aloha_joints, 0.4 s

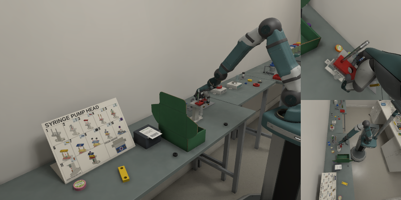R joints 77 22 123 -1 -1, 189 -489 145, -1 1 -100, 23 -97 -1, 19, tips 17 23 107, 17 70 108, 6 44 63. Torso joints 638. Base. Camera 1136 545 763, -44 -81 -39, -87 50 -4
[1.341, 0.378, 2.149, -0.016, -0.009, 0.20, 0.017, 0.023, 0.107, 0.017, 0.070, 0.108, 0.006, 0.044, 0.063, 0.638, 0.000, 0.000, 0.000]

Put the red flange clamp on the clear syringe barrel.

[1.339, 0.379, 2.149, -0.017, -0.008, 0.24, 0.016, 0.019, 0.107, 0.017, 0.073, 0.108, 0.006, 0.045, 0.063, 0.638, 0.000, 0.000, 0.000]
